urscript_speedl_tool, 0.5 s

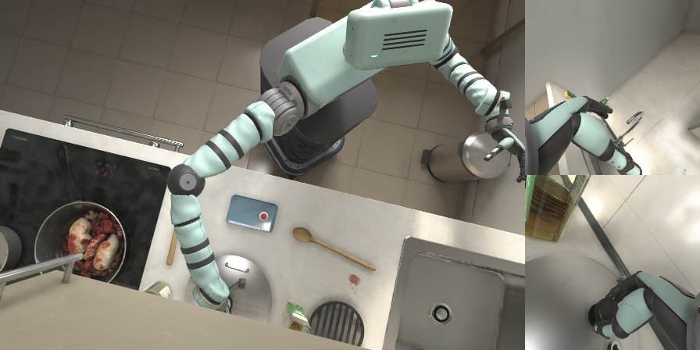R -112 990 -313, -1 100 1, 11 2 -99, 33, tips 11 12 104, 18 57 106, 3 58 105. L 649 830 99, -54 -17 -82, -84 7 54, 81, tips 13 10 103, 18 -89 104, 3 -89 105. Base. Camera 1046, 0 100 10, 100 0 0

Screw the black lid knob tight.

speedl(in_tool([-0.007, 0.000, 0.002, 0.00, 0.02, 2.02]), a=5) # right
rq_move(201) # right
set_thumb([0.001, 0.005, -0.001]) # right
set_index([0.000, -0.004, -0.001]) # right
set_middle([-0.001, -0.002, -0.001]) # right
speedl(in_tool([-0.001, -0.001, 0.000, 0.00, 0.00, 0.00]), a=5) # left
rq_move(0) # left
set_thumb([0.000, 0.000, 0.000]) # left
set_index([0.000, 0.000, 0.000]) # left
set_middle([0.000, 0.000, 0.000]) # left
set_base([0.000, 0.000, 0.000])
